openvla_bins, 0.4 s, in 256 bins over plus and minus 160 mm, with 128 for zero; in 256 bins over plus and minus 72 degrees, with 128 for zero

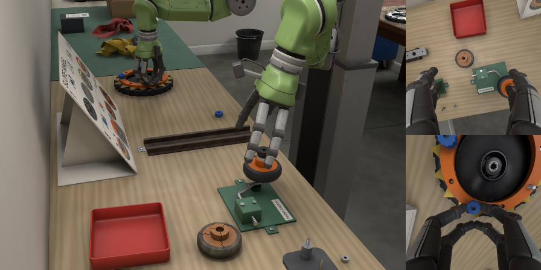R -183 -188 1515, -2 87 48, 71 -33 62, 19, tips 18 -17 146, 18 18 146, -18 7 143, -18 -4 142. L 97 11 832, -32 87 38, -3 -41 91, 126, tips 18 74 147, 18 -74 147, -18 -74 147, -18 74 147. Base. Camera 1438, 1 -88 -48

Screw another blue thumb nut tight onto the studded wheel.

118 130 126 127 200 168 10 128 121 132 128 139 133 128 138 133 128 119 133 128 128 128 128 128 128 255 128 128 128 128 128 128 128 128 128 128 128 128 128 128 128
